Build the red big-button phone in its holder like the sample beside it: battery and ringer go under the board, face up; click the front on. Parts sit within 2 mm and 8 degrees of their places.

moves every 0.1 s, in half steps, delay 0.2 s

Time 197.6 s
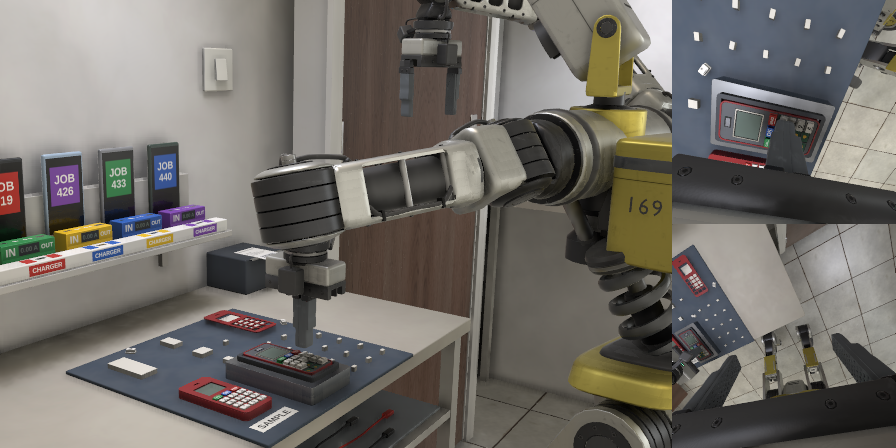C512 R542520595500600500573500568110e611478612 L491601516500600499583500445000e491535446

L504510498
L500506500
L498504501
L496502502
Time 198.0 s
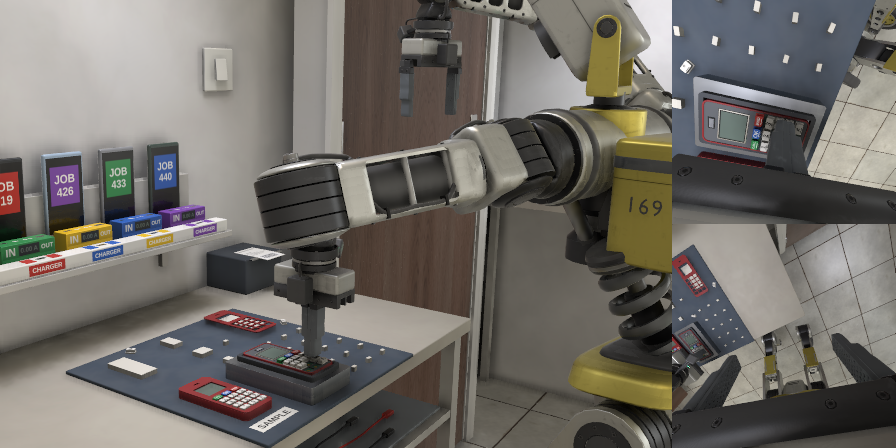C512 R542520595500600500573500568110e611478612 L494603515500600499583500445000e492534444

L496500505
L495500503
L496500502
hold
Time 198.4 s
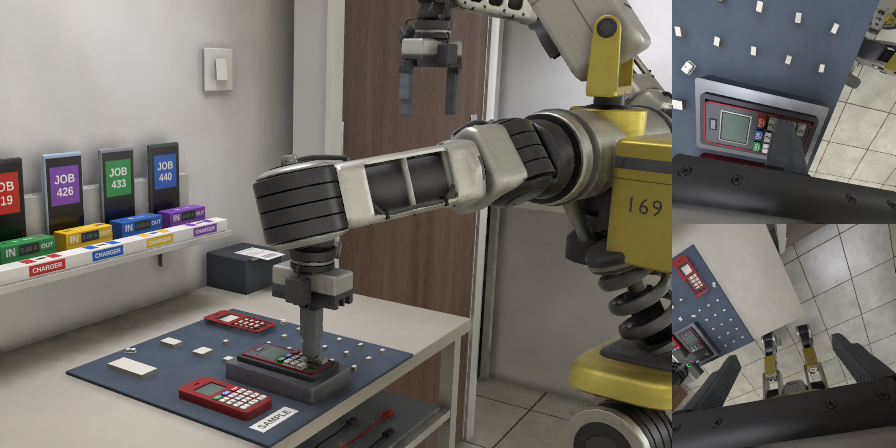C512 R542520595500600500573500568110e611478612 L493603515500600499584500445000e491534444

L500496500
L502492499
L496492502
L483496511
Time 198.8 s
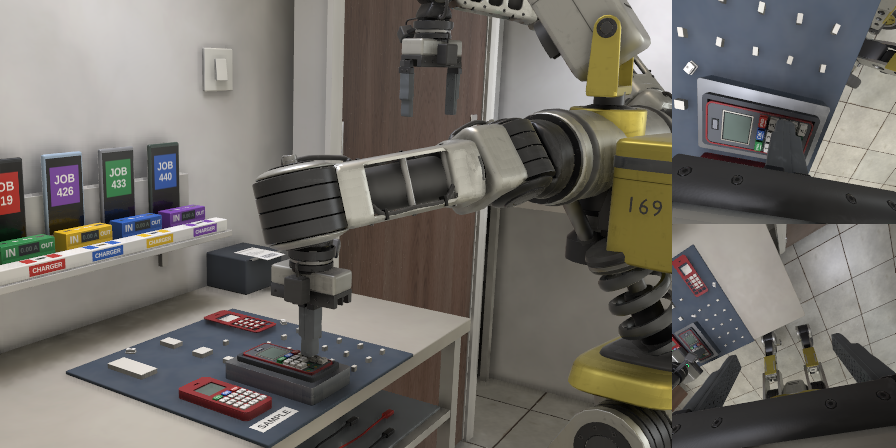C512 R542520595500600500573500568110e611478612 L492603515500600499584500445000e491534445

L481500515502502499500
L489504508
L496506502500500500500
L500508500
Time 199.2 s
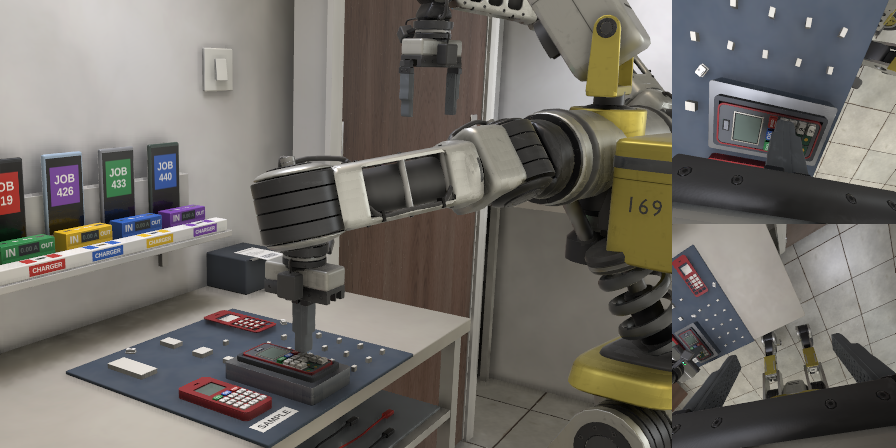C512 R542520595500600500573500568110e611478612 L490602517500600500583500444000e491535446

L500506500
hold
L500500500
L500496500
L500488500
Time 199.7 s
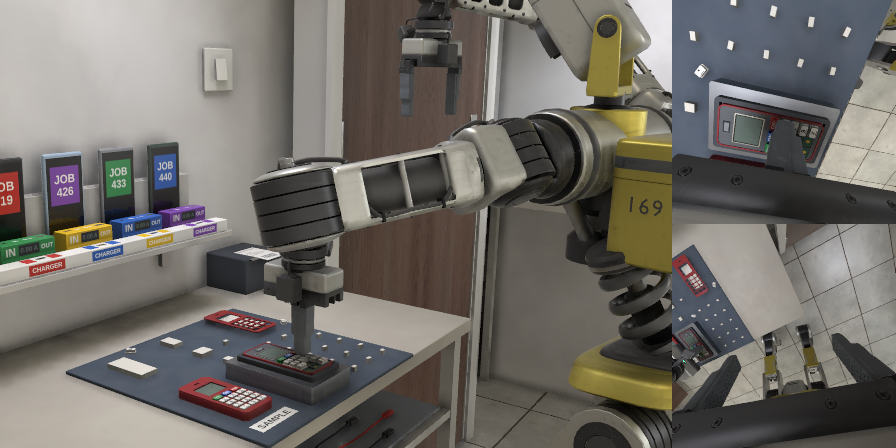C512 R542520595500600500573500569110e611478612 L490603517500600500583500445000e490535446

L500482500
L500486500500500500524
hold
L500498500
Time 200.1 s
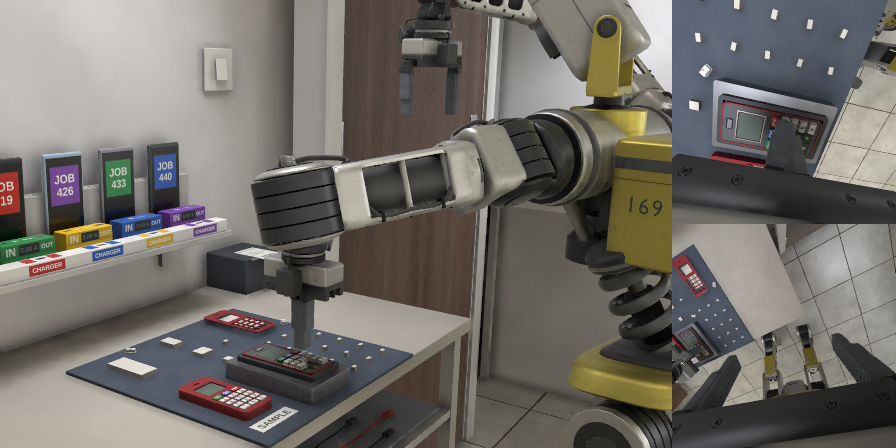C512 R542520595500600500573500568110e611478612 L490600517500600500583500445003e490535446

hold
hold
hold
L500500500500500500476
hold
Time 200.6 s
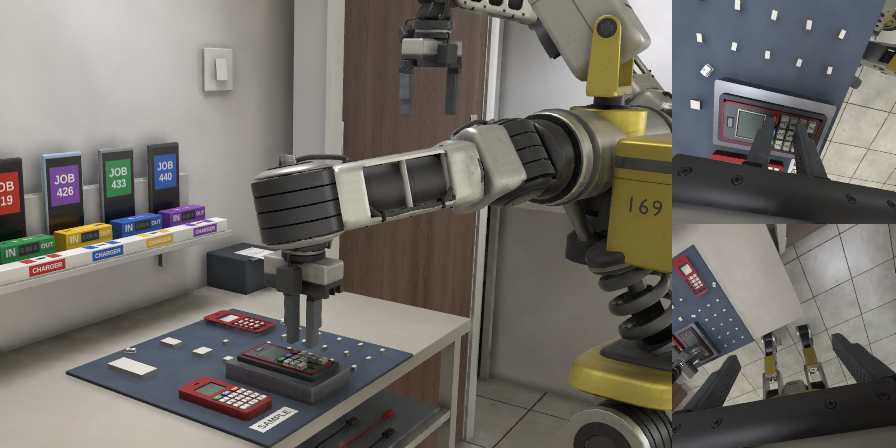C512 R542520595500600500573500568110e611478612 L490600517500600500583500445024e490535446

hold
hold
L508504494
L521510484
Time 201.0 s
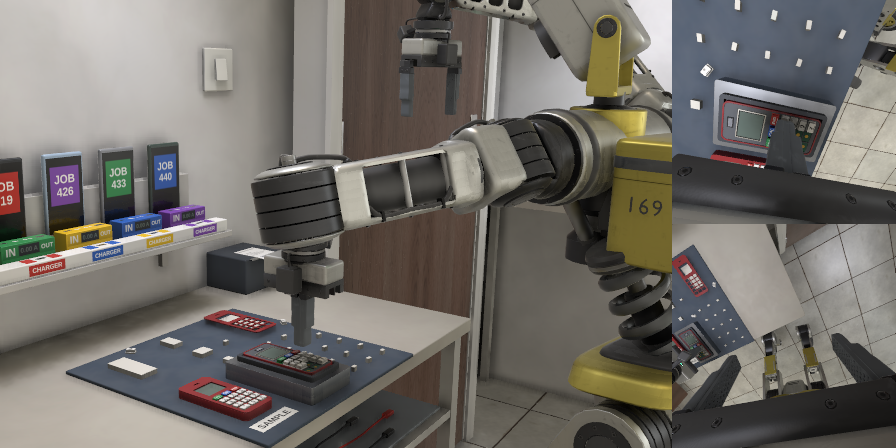C512 R542520595500600500573500568110e611478612 L490600517500600500583500445000e490535446

L526514484
L513512491
L502510499
L500506500
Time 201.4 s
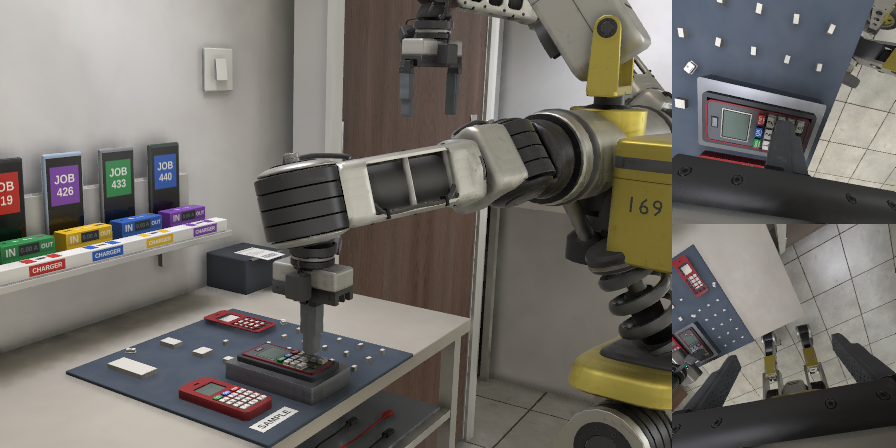C512 R542520595500600500573500569110e611478612 L493602515500600500583500445000e492534444

L500504500
L496500502
L495500503
L496500505
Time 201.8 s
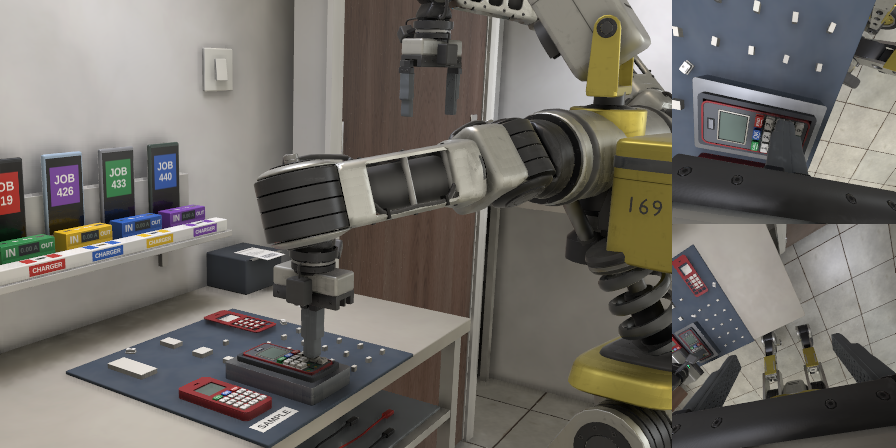C512 R542520595500600500573500568110e611478612 L493603515500600500583500445000e492534444

L497500504
hold
L499496498
L501492497
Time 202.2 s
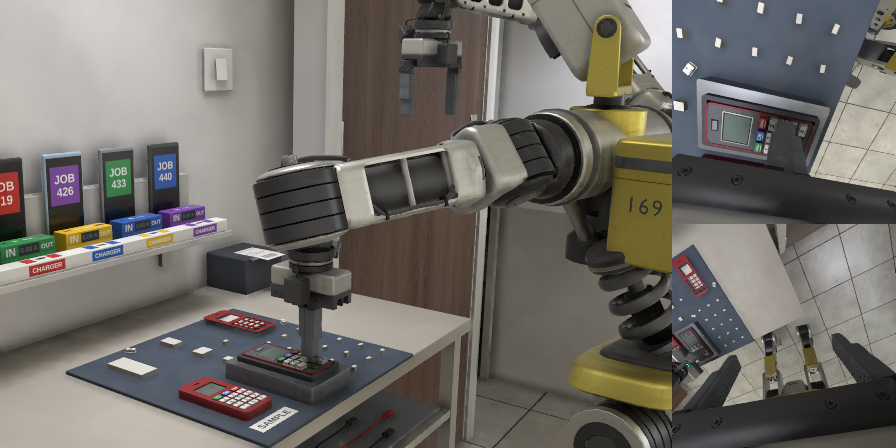C512 R542520595500600500573500568110e611478612 L492603515500600500583500445000e491535445

L496492502
L483496511
L481502515e490500512
L489506508
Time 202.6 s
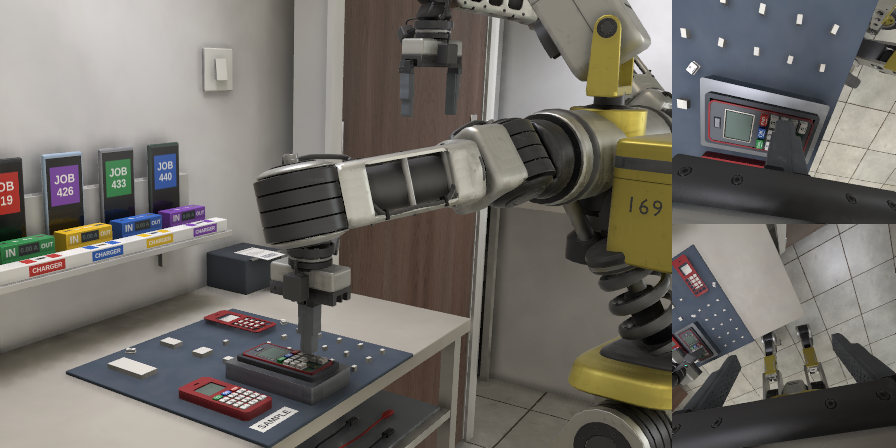C512 R542520595500600500573500568110e611478612 L492602516500600500583500445000e491534444

L496506502
L502506499
L500506500
hold
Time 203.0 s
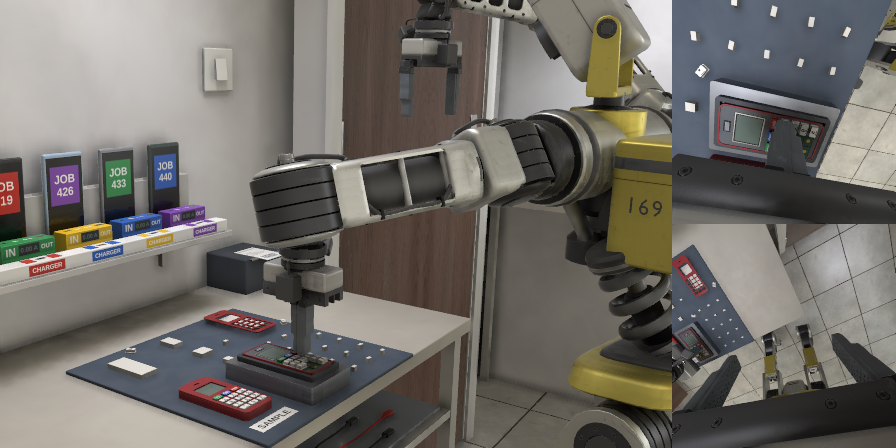C512 R542520595500600500573500568110e611478612 L490603517500600500583500445000e490534446

L500498500
L500492500
L500486500
L500482500
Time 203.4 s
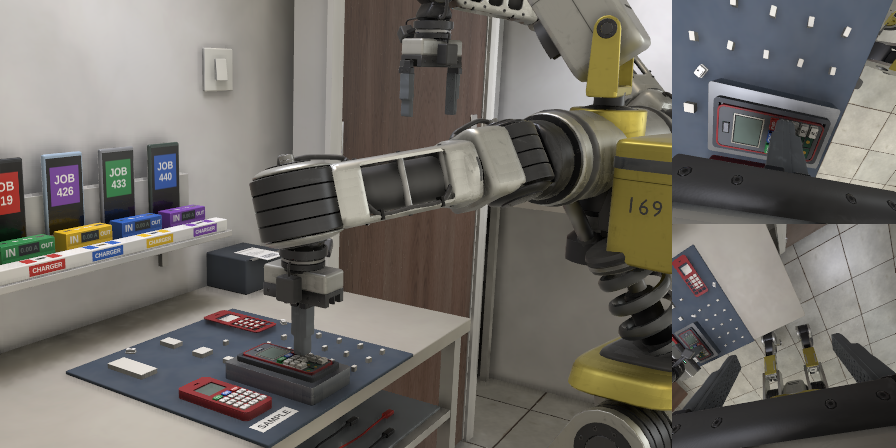C512 R542520595500600500573500569110e611478612 L490603517500600500583499445000e490535446

L500486500500500500524
hold
hold
hold
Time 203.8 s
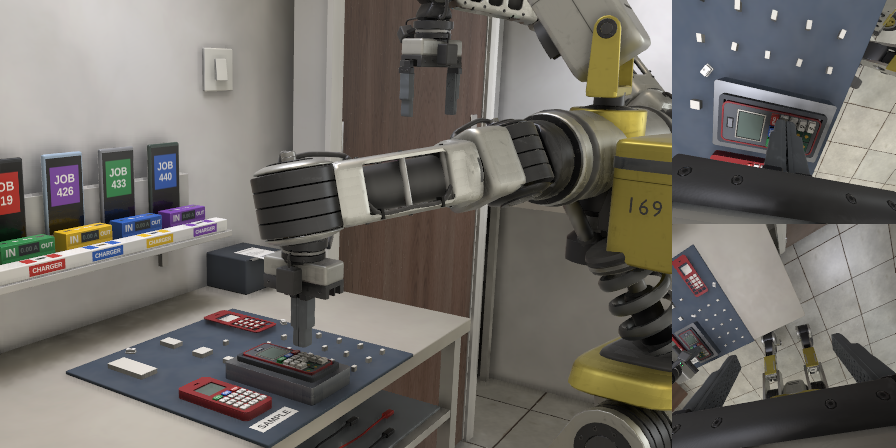C512 R542520595500600500573500569110e611478612 L490600517500600500583500445016e490534446

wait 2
L500482500500498500497
L497460504500496500500
L490438512500486500500
L483426523500472500500
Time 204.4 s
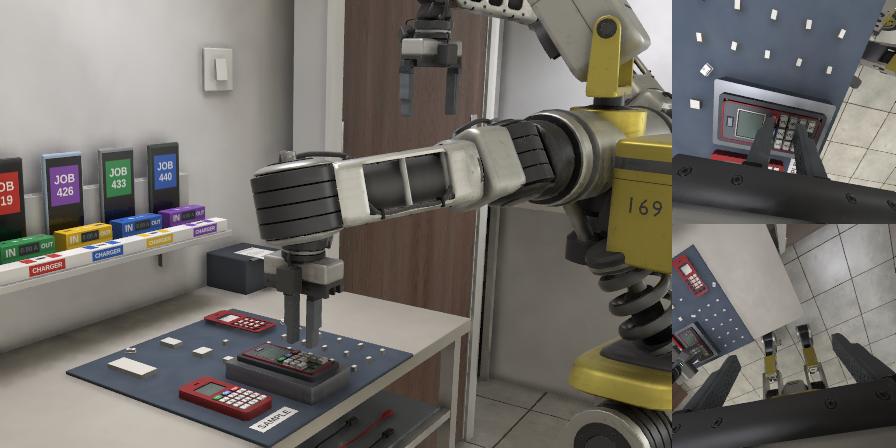C512 R542520595500600500573500569110e611478612 L490599517500600500584500445021e490533446

L467432540500450500500
L454450554500432500500
L447484562500424500500
L448520564500422500500
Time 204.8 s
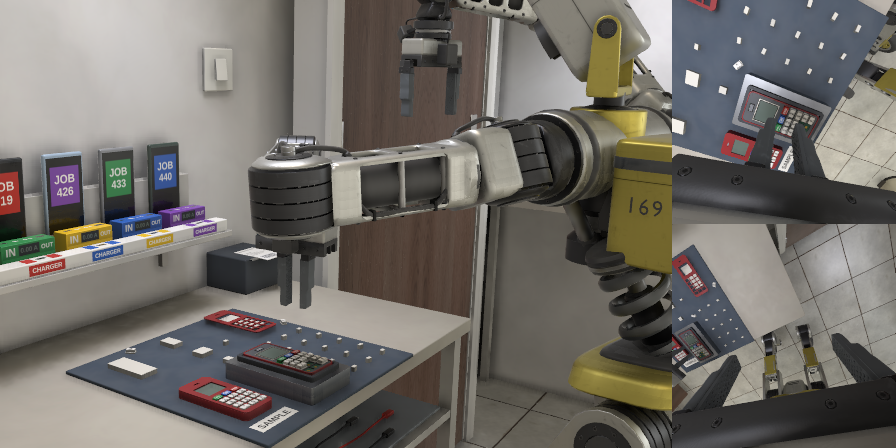C512 R542520595500600500573500568110e611478612 L486585522500600500593500464021e488533450

L453564557500428500500
L459594547501440502500e490530546
L473600530501460502500
L486586516501478502500
